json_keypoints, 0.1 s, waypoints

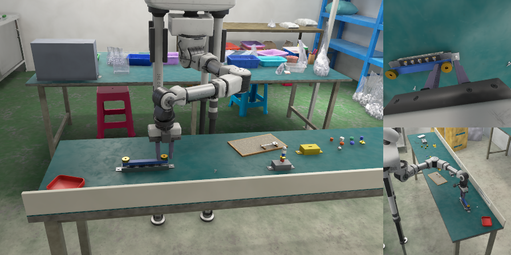R 758 -167 903, 0 0 -100, -8 100 0, 34. Base. Camera 1729 -234 1502, -88 15 -44, 15 99 4
{"arm": {"points": [757.8, -167.4, 1023.1, 759.9, -194.1, 903.1, 755.4, -140.2, 903.2]}, "base": [0.0, 0.0, 0.000]}

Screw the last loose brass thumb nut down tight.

{"arm": {"points": [757.8, -167.6, 1024.2, 777.5, -185.7, 904.1, 737.3, -149.4, 904.3]}}
